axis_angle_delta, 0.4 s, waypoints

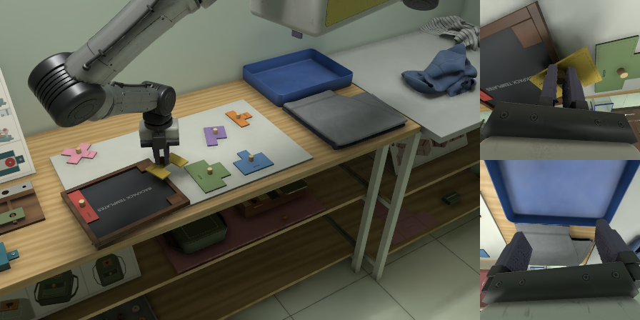R 350 -400 211, 0 0 -100, 0 -100 0, 94. L 276 264 74, 0 1 -100, -61 -79 0, 12. Base. Camera -581 831 826, 57 -56 -60, -70 -71 1

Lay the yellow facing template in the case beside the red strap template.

right position: 0.0 0.0 0.0
left position: 5.3 10.5 0.0; rotation: 0.01 -0.03 -1.00 10.5; gripper: 0.0
base: 0.0 0.0 0.0
